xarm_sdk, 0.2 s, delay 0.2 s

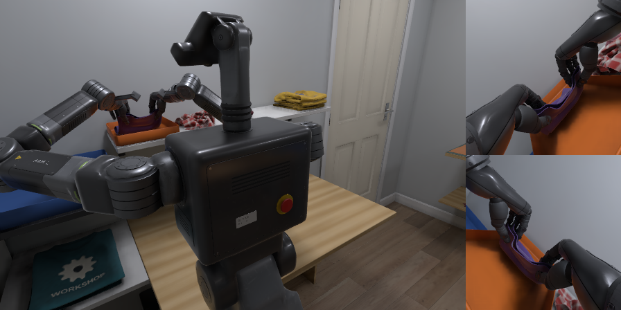R 580 29 1290, 46 21 -86, 79 35 51, 2, tips 17 37 125, 21 54 126, 5 54 125, -13 47 122, -28 50 109. L 580 139 1290, 46 -20 -87, -79 35 -50, 2, tips 17 -38 125, 21 -55 126, 4 -54 126, -12 -48 122, -27 -49 109. Base. Camera -474 283 1493, 81 -47 -35, -51 -86 -5
right.set_servo_cartesian([580.3, 28.9, 1290.3, 149.6, -0.2, 114.4])
right.set_gripper_position(18)
right.move_thumb(16.7, 36.8, 124.5)
right.move_index(21.4, 54.0, 125.9)
right.move_middle(4.5, 53.6, 125.3)
right.move_ring(-12.6, 47.3, 121.8)
right.move_little(-27.8, 49.9, 109.3)
left.set_servo_cartesian([579.5, 139.1, 1290.2, -150.2, 0.1, -113.6])
left.set_gripper_position(18)
left.move_thumb(16.8, -37.5, 125.0)
left.move_index(21.4, -55.2, 126.4)
left.move_middle(4.1, -53.8, 125.9)
left.move_ring(-12.4, -47.8, 122.2)
left.move_little(-27.2, -49.0, 109.4)
base.move(0.0, 0.0, 0.0)

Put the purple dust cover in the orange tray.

right.set_servo_cartesian([574.6, 28.3, 1280.4, 152.3, 0.2, 114.4])
right.set_gripper_position(0)
right.move_thumb(15.9, 46.5, 121.3)
right.move_index(20.8, 47.9, 123.8)
right.move_middle(4.6, 51.2, 124.2)
right.move_ring(-12.6, 47.7, 121.8)
left.set_servo_cartesian([574.3, 139.0, 1280.4, -152.9, 0.2, -113.6])
left.set_gripper_position(0)
left.move_thumb(15.8, -47.9, 121.9)
left.move_index(20.9, -47.9, 123.5)
left.move_middle(4.3, -50.5, 124.4)
left.move_ring(-12.2, -46.8, 121.7)
base.move(0.1, 0.0, 0.0)
